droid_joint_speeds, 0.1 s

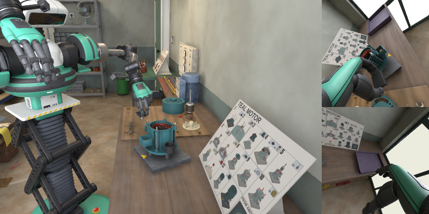R joints 109 60 -70 113 -99 95 -129, 461 -212 424, 0 0 -100, 100 0 0, 96, tips 15 -12 123, 21 106 124, 4 106 125, -13 107 122, -28 104 102. L joints 46 86 -52 135 60 -53 26, 405 239 161, 6 9 -99, -88 48 -1, 41, tips 15 -18 124, 24 -74 125, 6 -74 125, -10 -42 56, -22 -41 51. Torso joints 305. Base. Camera 1041 -469 539, -56 75 -35, 80 60 0

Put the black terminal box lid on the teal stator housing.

[0.01, 0.00, 0.00, -0.01, 0.00, 0.01, -0.01, 0.00, 0.000, 0.000, 0.000, 0.000, 0.000, 0.000, 0.000, 0.000, 0.000, 0.000, 0.000, 0.000, 0.000, 0.000, 0.000, 0.82, -1.00, -0.46, -0.19, -0.27, -0.93, 0.41, 0.73, 0.000, 0.000, 0.000, 0.000, 0.000, 0.000, 0.000, 0.000, 0.000, 0.000, 0.000, 0.000, 0.000, 0.000, 0.000, -0.004, 0.000, 0.000, 0.00]
